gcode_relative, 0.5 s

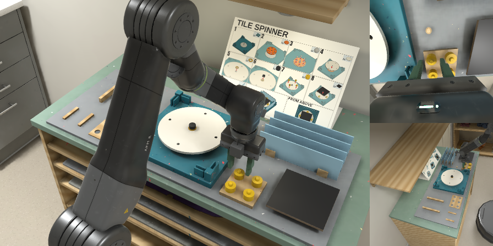R 521 -108 63, 0 0 -100, 0 -100 0, 44. Base. Camera -214 -396 888, 64 41 -65, 53 -85 -1

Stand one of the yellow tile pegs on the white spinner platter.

G91 G1 X-0.2 Y0.5 Z-20.1
